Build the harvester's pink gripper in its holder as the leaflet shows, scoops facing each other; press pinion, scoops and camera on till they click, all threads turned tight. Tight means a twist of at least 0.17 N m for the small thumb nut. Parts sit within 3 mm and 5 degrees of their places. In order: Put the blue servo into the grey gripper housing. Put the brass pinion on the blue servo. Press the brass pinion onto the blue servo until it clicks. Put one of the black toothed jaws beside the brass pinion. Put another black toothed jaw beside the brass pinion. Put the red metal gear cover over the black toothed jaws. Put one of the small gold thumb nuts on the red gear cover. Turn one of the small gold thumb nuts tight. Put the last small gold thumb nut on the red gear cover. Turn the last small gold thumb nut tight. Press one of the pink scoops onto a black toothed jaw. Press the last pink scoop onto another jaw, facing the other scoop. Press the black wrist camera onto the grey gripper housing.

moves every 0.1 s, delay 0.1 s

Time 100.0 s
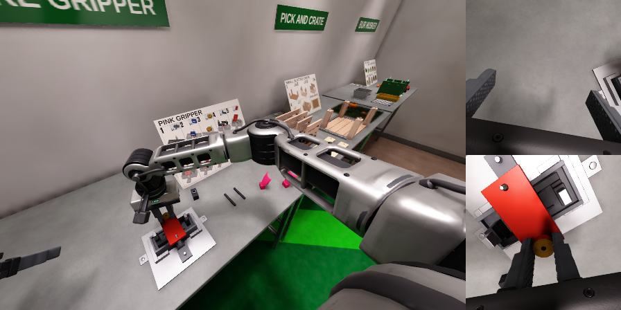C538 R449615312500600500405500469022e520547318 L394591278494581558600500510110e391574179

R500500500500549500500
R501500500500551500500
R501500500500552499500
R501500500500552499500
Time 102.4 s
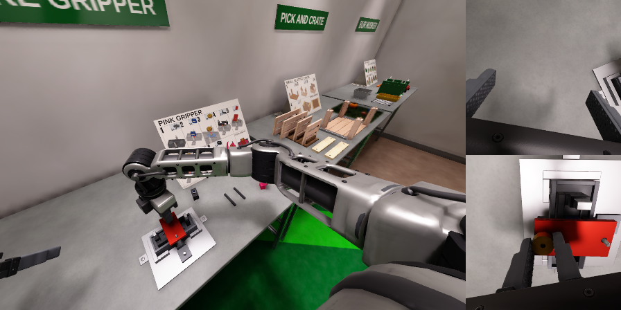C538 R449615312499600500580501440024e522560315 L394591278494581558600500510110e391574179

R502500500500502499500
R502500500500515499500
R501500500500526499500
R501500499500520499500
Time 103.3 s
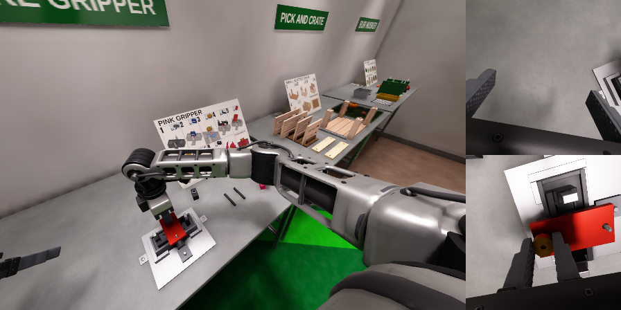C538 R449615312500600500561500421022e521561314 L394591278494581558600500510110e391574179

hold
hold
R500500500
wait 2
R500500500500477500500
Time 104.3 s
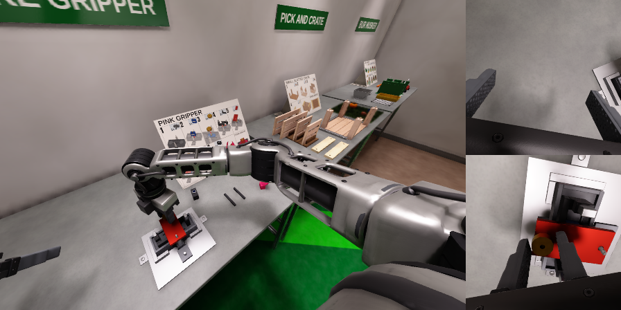C538 R449615312500600500592500462031e521558315 L394591278494581558600500510110e391574179

R500499500500443500500
R500500499500444500500
R500497500500448500500
R502485502500467500500
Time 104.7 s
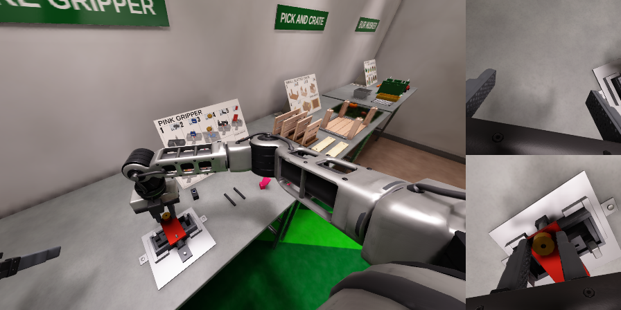C538 R449615312500600500590500543031e521555316 L394591278494581558600500510110e391574179

R505472506
R516472518499500500500
R528480531498504499520
R536491539497506499500
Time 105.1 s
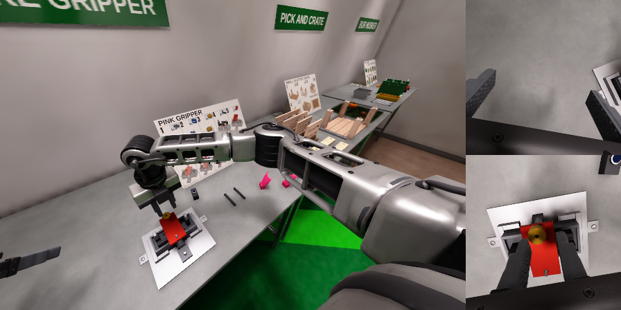C538 R452606316500600500575500567031e524550319 L394591278494581559600500510110e391574179

R537497541497506499500
R538501539498506499500
R540502538499506499500
R542503536499506499500
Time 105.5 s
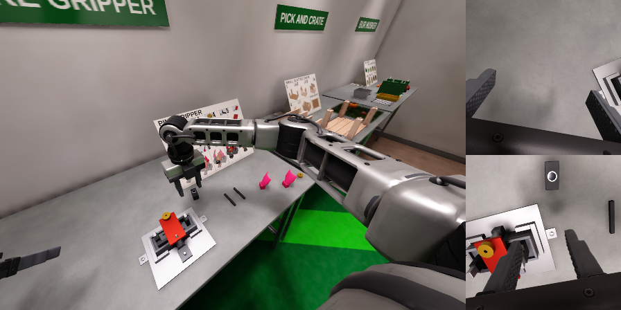C538 R468603332501600496580501560051e538548323 L394591278494581559600500510110e391574179

R543502534499506500500
R544502532499506500500
R546502531499505500500
R547502529499505499500
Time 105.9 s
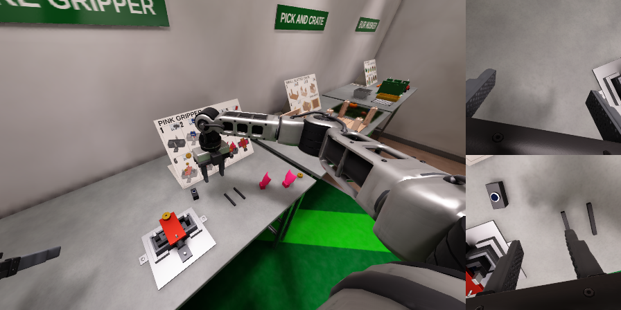C538 R486604347501600494585502553051e553548324 L394591278494581559600500510110e391574179

R548502527500506499500
R549502524500506500500
R550502523500506500500
R551502521500506500500
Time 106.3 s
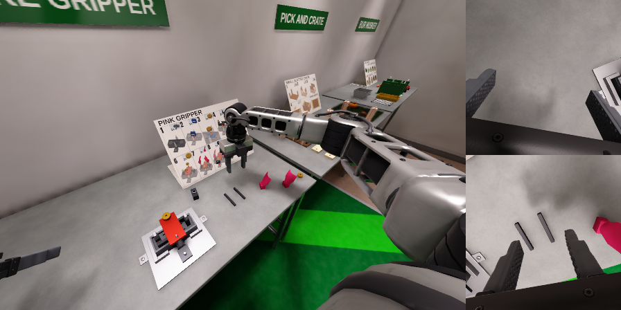C538 R506605359501600493589502545051e566547323 L394591278494581559600500510110e391574179

R552502519501506500500
R553502517501506500500
R553502515501506500500
R553502512501505500500
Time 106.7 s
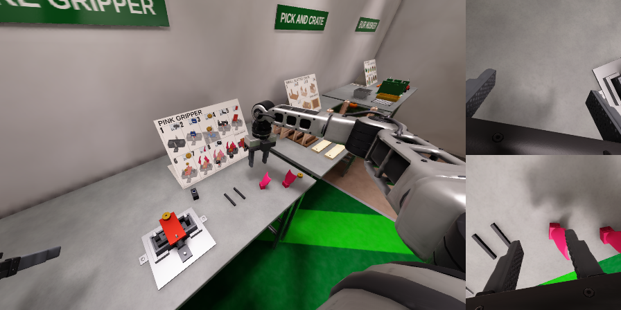C538 R529606367500600494593502537051e579546319 L394591278494581559600500510110e391574179

R554501510502505500500
R555501508502506500500
R555503507502506499500
R554507506502505499500
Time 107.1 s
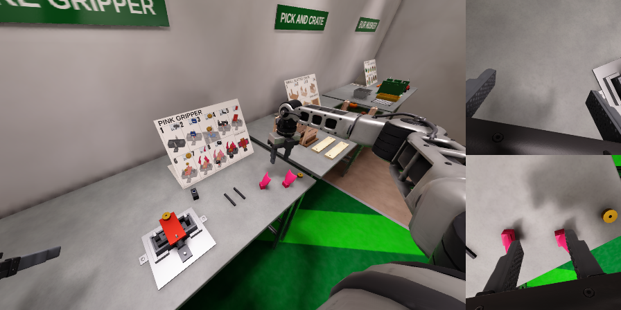C538 R555607372499600496596502529051e593544311 L394591278494581559600500510110e391574179

R551513505502505500500
R542523503502504500500
R532532502502503499500
R518535501501502499500
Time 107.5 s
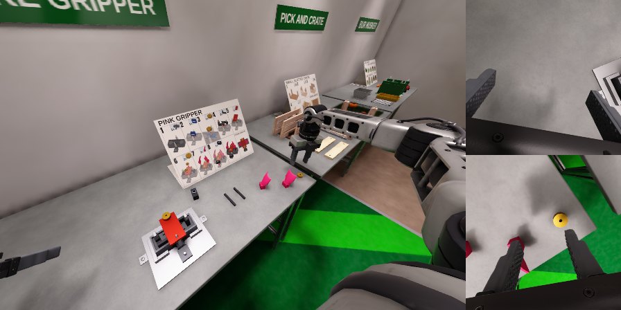C538 R573612374499600499597501523051e597545308 L394591278494581559600500510110e391574179

R508531501
R502519500
hold
hold
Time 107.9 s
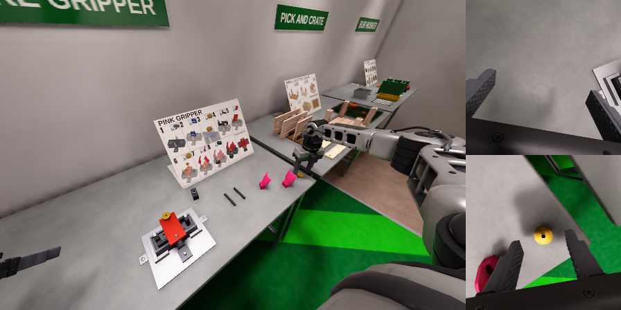C538 R578625374500600500598500521051e596549307 L394591278494581558600500510110e391574179

hold
R500508500500502500500
R501516499500504500500
R500518499
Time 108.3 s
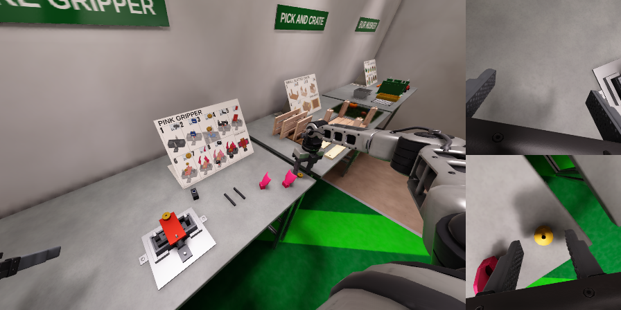C538 R578626374500600500598500520051e596549308 L394591278494581559600500510110e391574179

R500513500
R500507500
hold
hold
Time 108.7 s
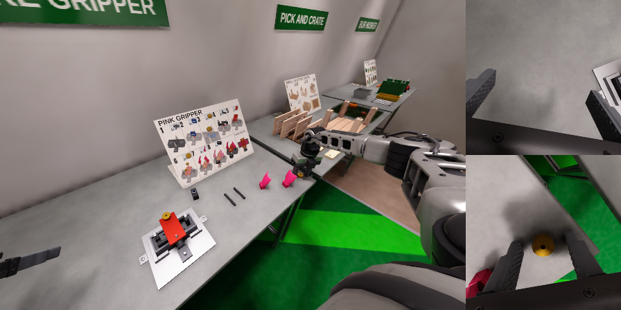C538 R578632374500600500598500518051e594552308 L394591278494581558600500510110e391574179

R500500500500500500460
R500500500500500500460
R500500500500500500460
R500500500500500500476
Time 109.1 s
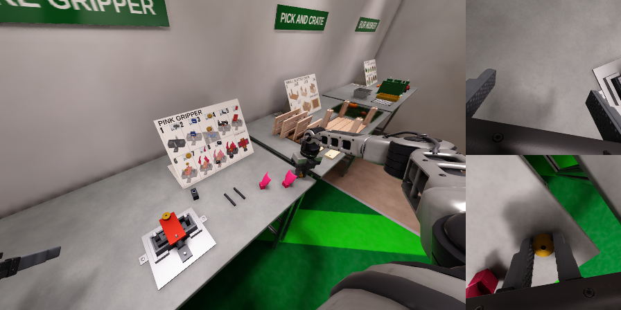C538 R578632374500600500598500518024e594552308 L394591278494581558600500510110e391574179

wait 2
R499483500
R497465500500499500500
R490454499500496500500
R481454497499492501500
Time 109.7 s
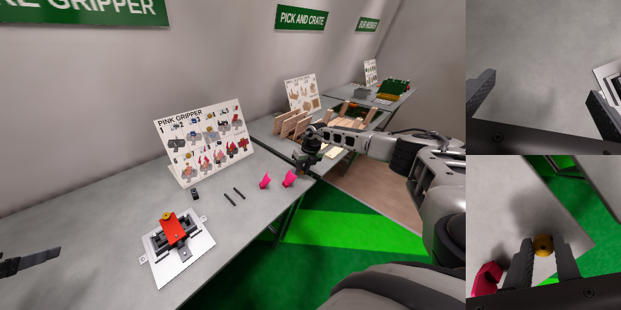C538 R578625374500600500598500518024e597549307 L394591278494581558600500510110e391574179

R471461496499487501500
R463471494498483501500e494490507
R459482494498481501500
R458491494498481501500
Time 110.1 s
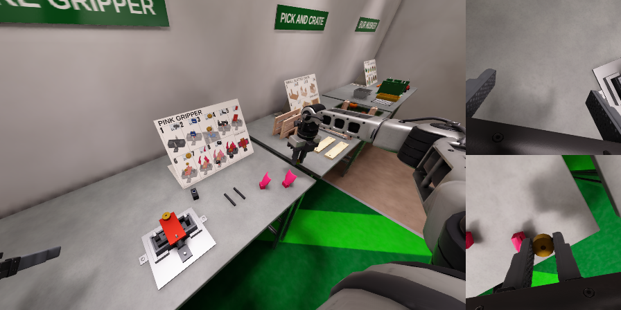C538 R566608372499600499594501535024e597544308 L394591278494581558600500510110e391574179

R459496493499482501500
R459498492499482501500
R460498491499481501500
R461498490499481501500
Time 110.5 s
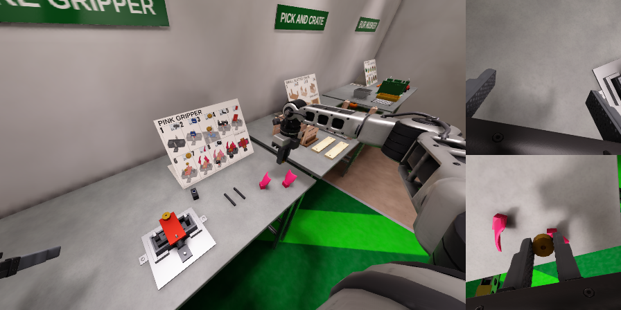C538 R549605369499600497580503559024e591544312 L394591278494581558600500510110e391574179

R461498489499482502500
R462498488499482502500
R463498487499481501500
R464498486499481501500
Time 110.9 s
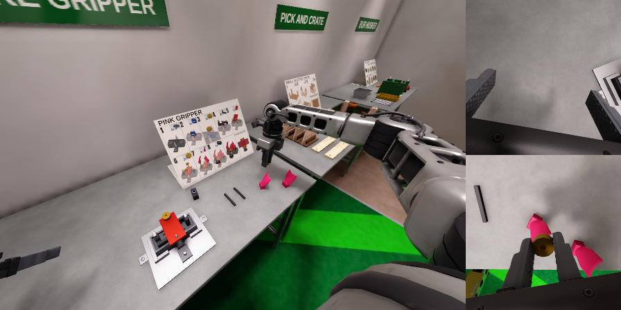C538 R532605364498600495561506579024e584545316 L394591278494581558600500510110e391574179

R464498484500481501500
R465498483500481501500
R466498482500482501500
R467498482499482501500
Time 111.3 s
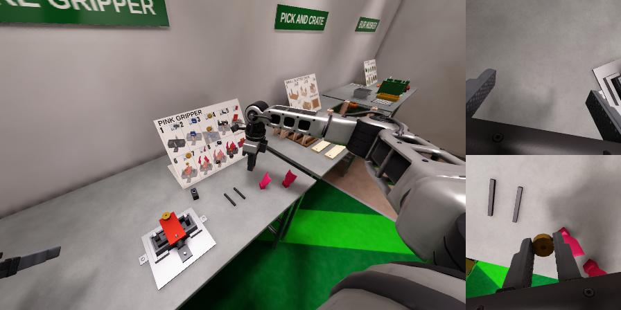C538 R517604358499600494536506593024e577546320 L394591278494581558600500510110e391574179

R468498481500481501500
R468498480500481501500
R469498479500482501500
R470498478500482501500
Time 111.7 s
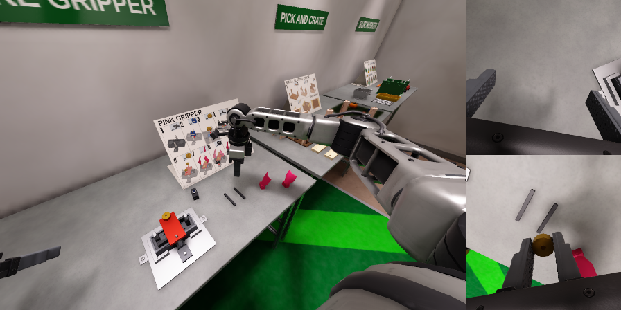C538 R503603349499600493509507599024e569547322 L394591278494581558600500510110e391574179

R472498478500481501500
R473498477500481501500
R474498476501481501500
R475498475501482501500e480496503
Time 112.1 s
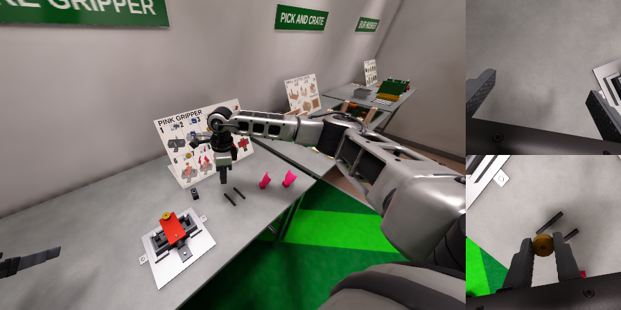C538 R491602340500600493481507598024e560548324 L394591278494581558600500510110e391574179

R476498475501482501500e481497502
R477498475500481501500
R478498474500481501500
R479498474501481501500
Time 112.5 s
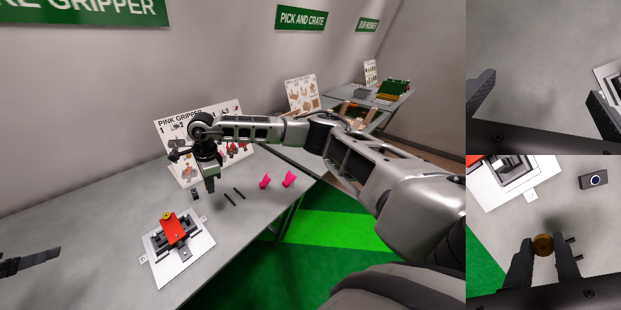C538 R480602329500600495455505589024e552547324 L394591278494581558600500510110e391574179

R481498473501481501500
R482498473501482501500
R483498472501482501500
R483498472501482500500
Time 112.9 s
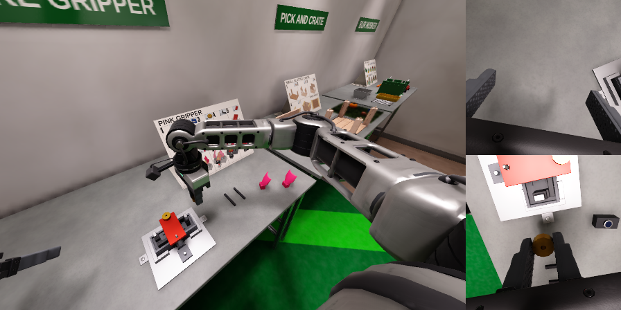C538 R472601318500600496432503573024e544547324 L394591278494581558600500510110e391574179

R484500472501481500500
R484502472502481501500
R484509472501482501500
R486515474501483501500
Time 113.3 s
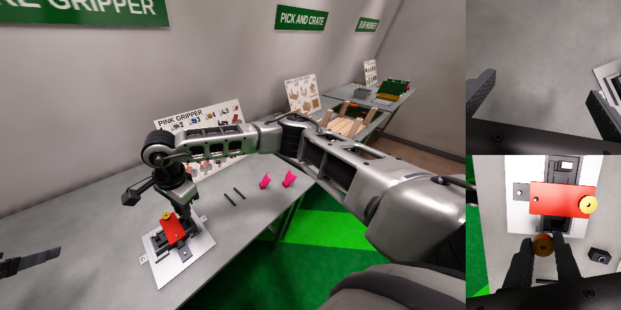C538 R465601306501600499415501552024e535547323 L394591278494581558600500510110e391574179

R491522483501489501500
R496523493
R499516499500499500500
hold
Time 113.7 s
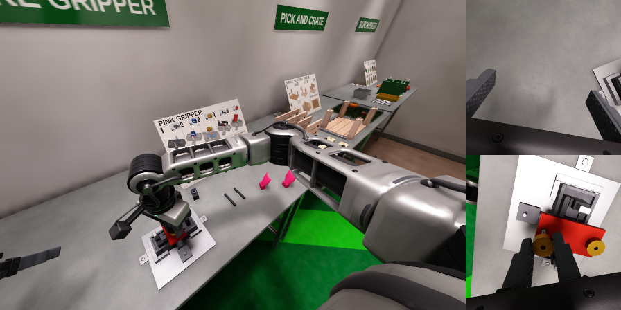C538 R461610298500600500407500537024e529552320 L394591278494581558600500510110e391574179

R500500500
hold
hold
R500502501
R500505501
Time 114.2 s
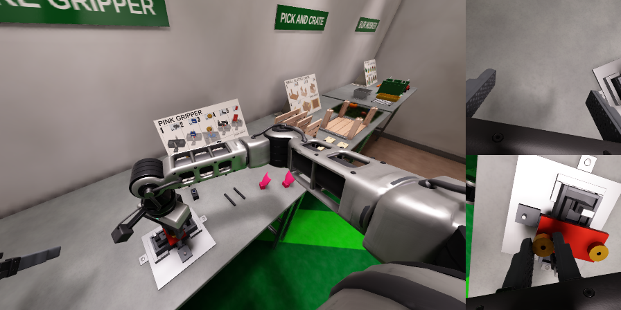C538 R461611298500600500407500537024e529552320 L394591278494581558600500510110e391574179

R501507500
R500507500
R500504500
hold
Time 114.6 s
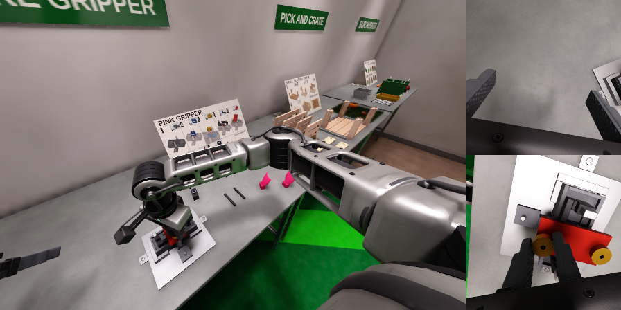C538 R461613298500600500407500537024e530553320 L394591278494581558600500510110e391574179

hold
R500503500
R500506500
hold
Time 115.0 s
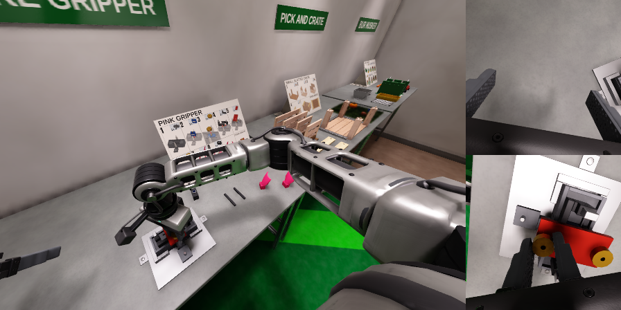C538 R461614298500600500407500537024e530554320 L394591278494581558600500510110e391574179

hold
R501502500500523500500
R501502500500546500500
R501502500500556500500
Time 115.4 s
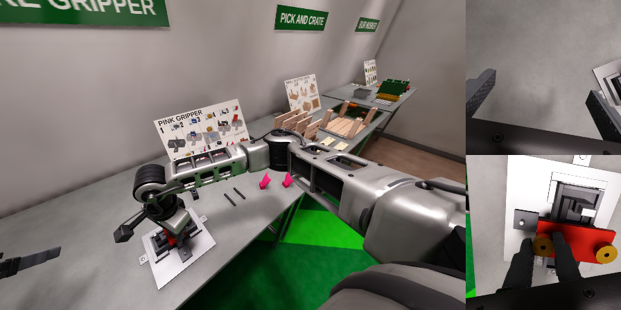C538 R461614298500600500417500556024e530554320 L394591278494581559600500510110e391574179

R501502501500557500500
R501502501500557500500
R500502501500557500500
R500502501500557500500
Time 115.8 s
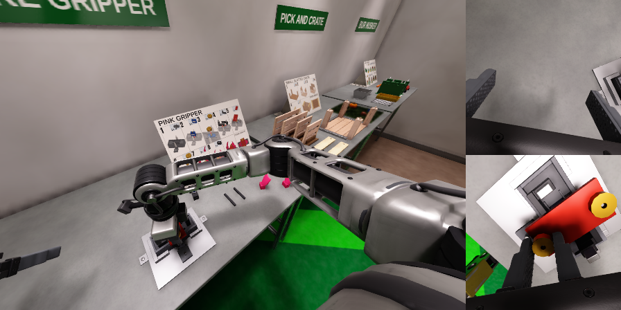C538 R461614298500600500485500599024e530558319 L394591278494581559600500510110e391574179

R500501501500557500500
R501501501500557500500
R501501501500557500500
R501501501499557500500
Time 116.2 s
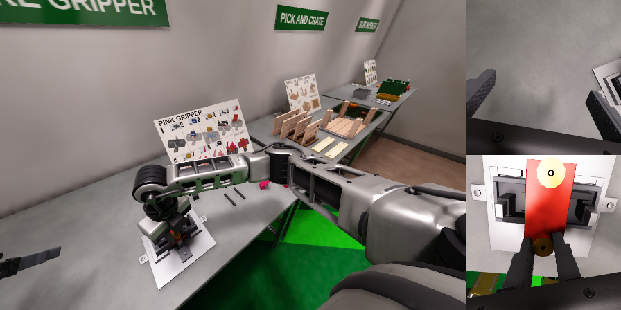C538 R461614298500600500562500578024e531563317 L394591278494581559600500510110e391574179

R501501501499557500500
R501501501500558499500
R501501502500558499500
R501501502500557500500
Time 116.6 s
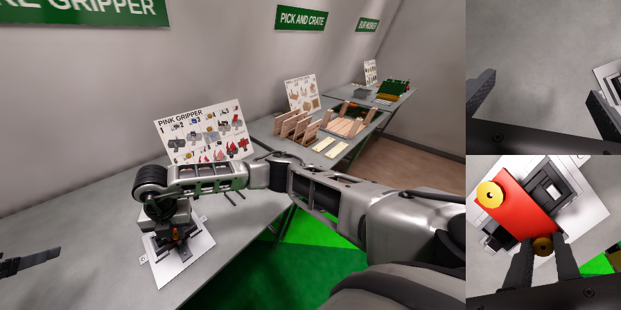C538 R461615298500600500600500507024e531568315 L394591278494581559600500510110e391574179

R501501502500557499500e500506497
R501501502500557499500
R501501501500554499500
R502501501500535499500
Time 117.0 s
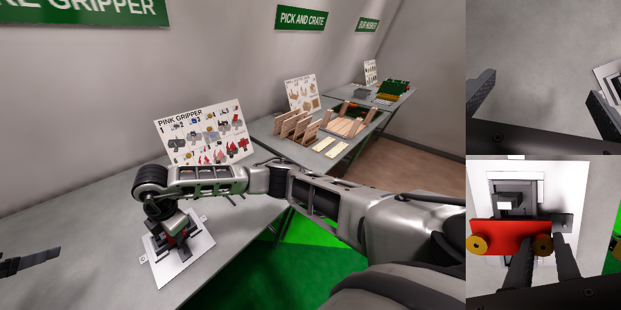C538 R461614298499600500573500432024e531571313 L394591278494581559600500510110e391574179

hold
hold
hold
R502501501500500500510
R502501501500500499507
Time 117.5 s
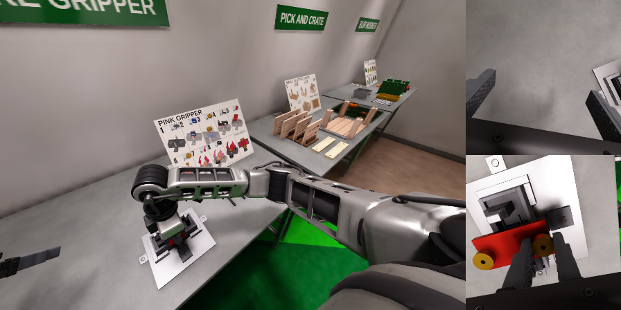C538 R461614298499600500558500418024e530574311 L394591278494581559600500510110e391574179

hold
R499500500500500500500
R499500500500488500500
R500500500500466500500
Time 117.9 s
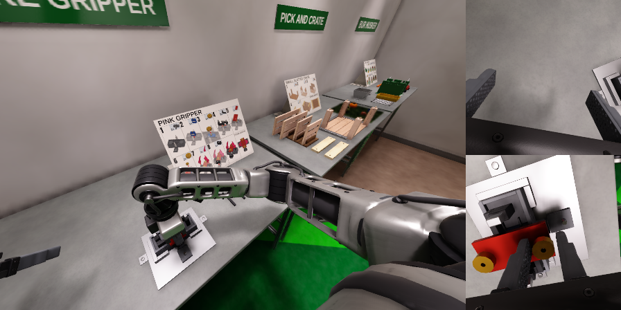C538 R461615298500600500558500418031e531574311 L394591278494581558600500510110e391574179

R500500501500450500500
R500500500500445500500
R500500500500444500500
R500499500500444501500
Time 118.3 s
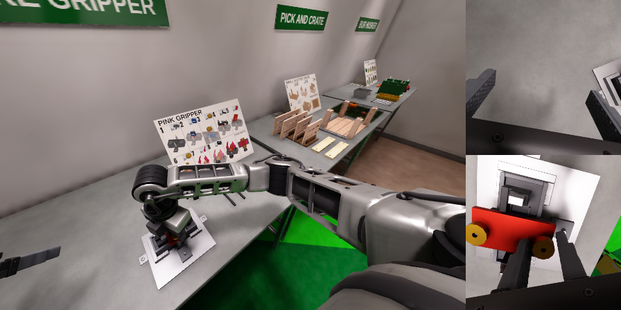C538 R461615298500600500595500468031e531569314 L394591278494581558600500510110e391574179

R500499500499444500500
R500500500500444500500
R500500500500444500500
R500500500500444500500
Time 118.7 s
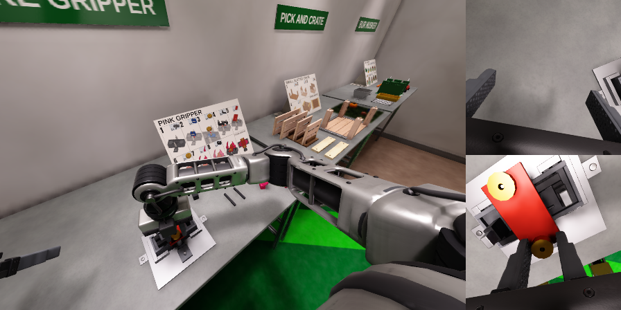C538 R461615298500600500588500548031e530563317 L394591278494581558600500510110e391574179

R500500500500444500500
R500500500500444500500
R500500500500444500500
R500500500499444500500
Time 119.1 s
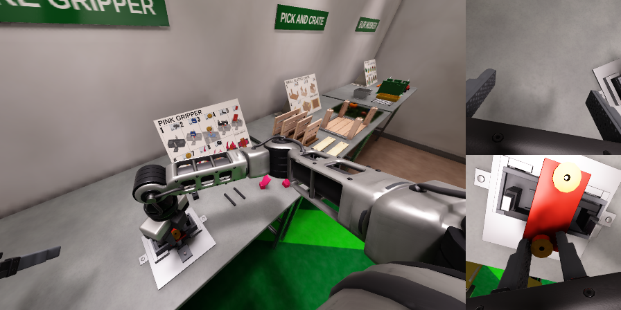C538 R461615298500600500525500597031e530558319 L394591278494581558600500510110e391574179

R500500500499444500500
R500500500500445501500
R500500500500445501500
R500500500500444500500
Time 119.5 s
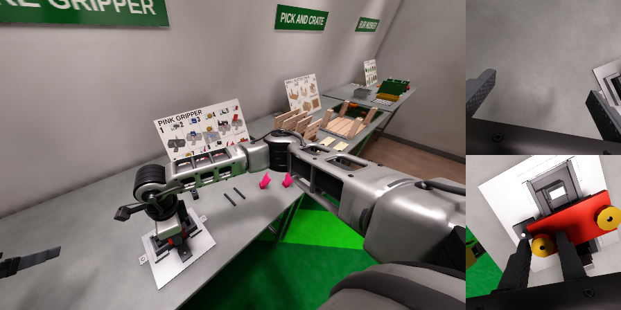C538 R461615298500600500446500584031e530554320 L394591278494581558600500510110e391574179

R500500500500444500500
R500500499500444500500
R500499500500444500500
R500500500500444500500
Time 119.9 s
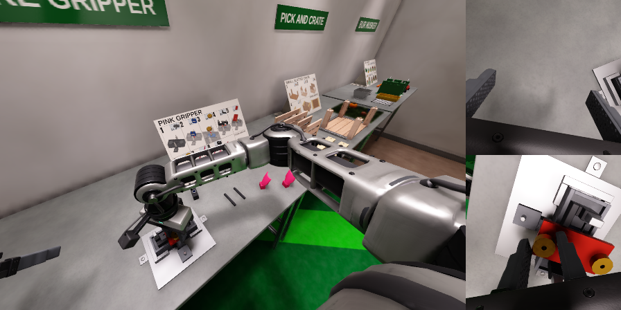C538 R461615298500600500402500518031e529551321 L394591278494581558600500510110e391574179

R500500500500444500500
R500500500500444500500
R500500500500444500500
R500500500500444500500
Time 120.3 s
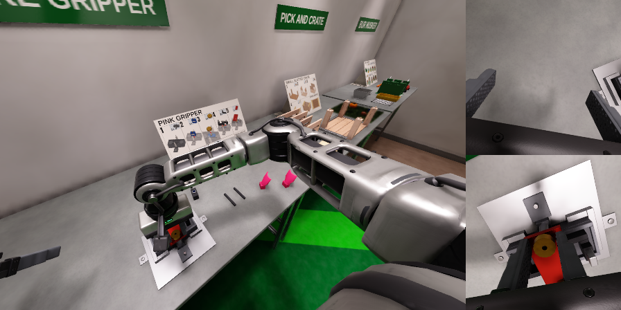C538 R461615298500600500420500440031e528548321 L394591278494581558600500510110e391574179

R500500500500444500500
R500500500500444500500
R500500500500456500500
R500500500500478500500
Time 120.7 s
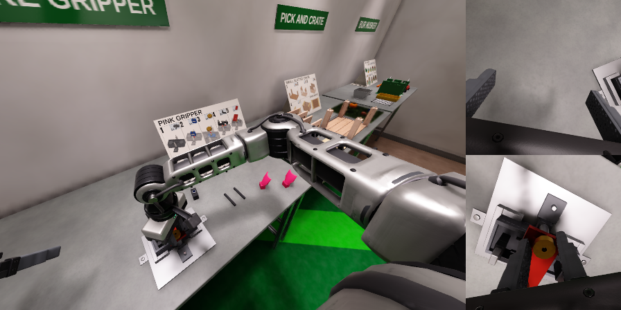C538 R461615298500600500490500401031e528545321 L394591278494581558600500510110e391574179

R500500500
hold
R500500500500501500485
hold
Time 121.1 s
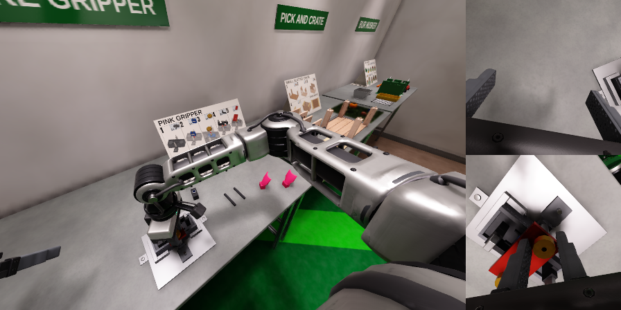C538 R461615298500600500509500400031e528545321 L394591278494581558600500510110e391574179

R500500501500500500500
hold
R500500501500512500492
R500500501500534500500
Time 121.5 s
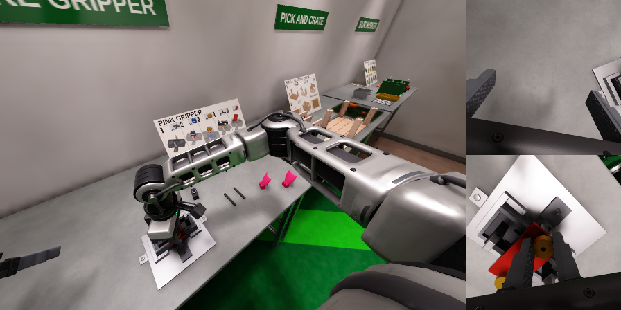C538 R461615298500600500508500400023e528545321 L394591278494581559600500510110e391574179

R500500501500550500500
R500500501500556500500
R500500501500557500500
R501500501500557500500
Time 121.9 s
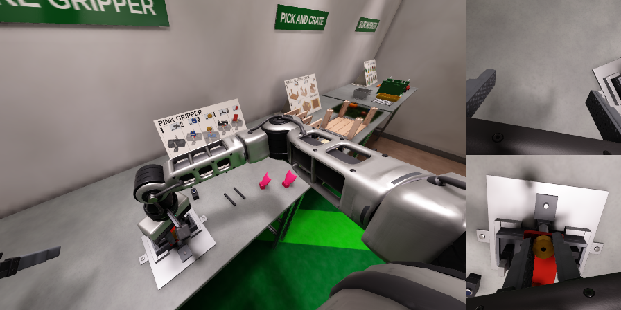C538 R461615298500600500440500420023e528546321 L394591278494581559600500510110e391574179

R501500501500556500500
R501500501500556499500
R501500501500557499500
R501500501500557500500
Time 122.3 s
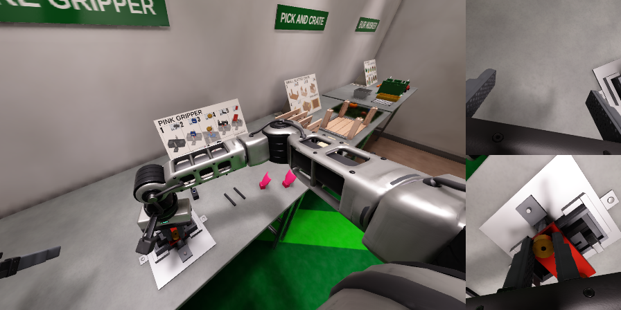C538 R461615298500600500401500489023e529549321 L394591278494581558600500510110e391574179

R501500501500556500500
R501500501500556499500
R501500501500556499500
R501500501500557499500
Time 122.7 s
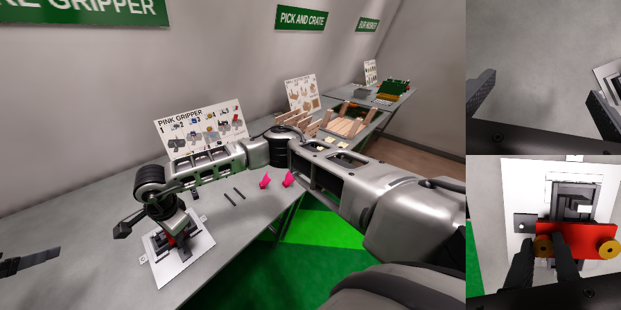C538 R461615298500600500424500565022e529552320 L394591278494581559600500510110e391574179

R501500501500557500500
R501500501500556500500
R501500501500556499500
R501500501500557499500e501513496
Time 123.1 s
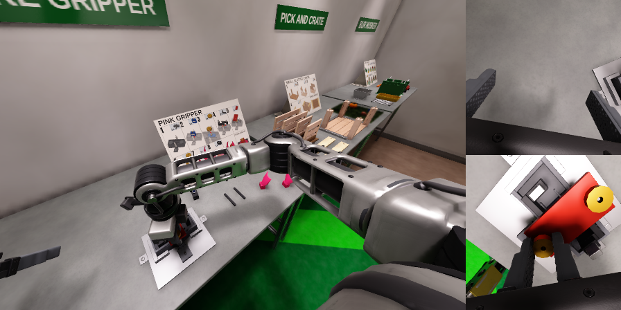C538 R461615298499600500496500600022e530556319 L394591278494581559600500510110e391574179

R501500501500557499500
R501500501500556500500
R501500500500556500500
R501500500500556500500
